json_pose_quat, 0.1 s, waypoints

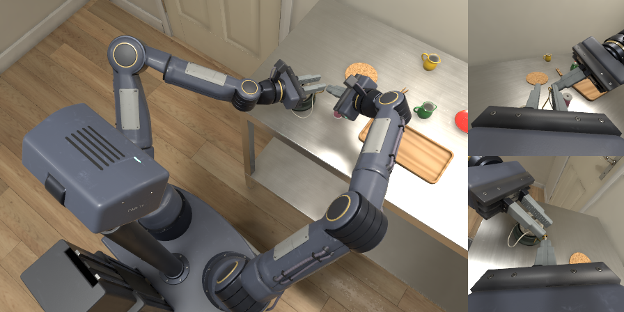R 618 -17 910, 17 80 -57, 91 10 41, 0. L 603 21 923, 87 -43 -25, -44 -90 0, 22. Base. Camera 20 -288 1796, 27 34 -90, 70 -72 -6
{"right": {"position": [0.618, -0.017, 0.910], "rotation": [0.186, -0.523, -0.716, -0.422], "gripper": 0.000}, "left": {"position": [0.603, 0.021, 0.923], "rotation": [0.137, 0.771, -0.180, 0.595], "gripper": 0.022}, "base": [0.000, 0.000, 0.000]}

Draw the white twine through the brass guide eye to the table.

{"right": {"position": [0.619, -0.025, 0.911], "rotation": [0.188, -0.537, -0.704, -0.426]}, "left": {"position": [0.600, 0.027, 0.932], "rotation": [0.140, 0.770, -0.184, 0.595], "gripper": 0.031}, "base": [0.001, -0.001, 0.000]}
